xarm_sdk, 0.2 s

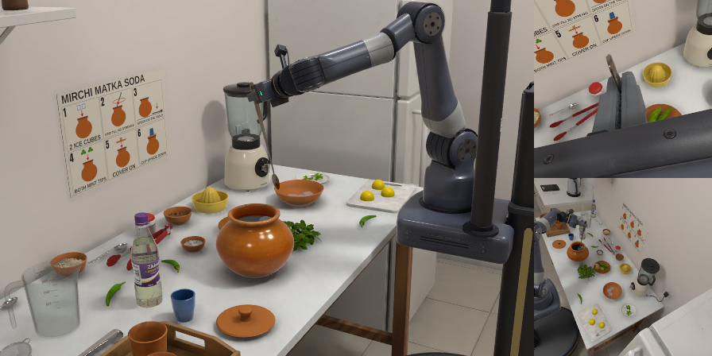R 519 296 457, 87 -34 -37, -33 -94 10, 2. Base. Camera -330 1737 817, 46 -82 -33, -87 -48 -3
arm.set_servo_cartesian([518.7, 296.0, 457.0, 165.5, -67.5, -5.6])
arm.set_gripper_position(16)
base.move(0.0, 0.0, 0.0)

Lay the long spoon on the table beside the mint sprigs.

arm.set_servo_cartesian([519.7, 238.7, 432.0, 158.2, -57.9, -2.6])
arm.set_gripper_position(2)
base.move(0.0, 0.1, 0.0)
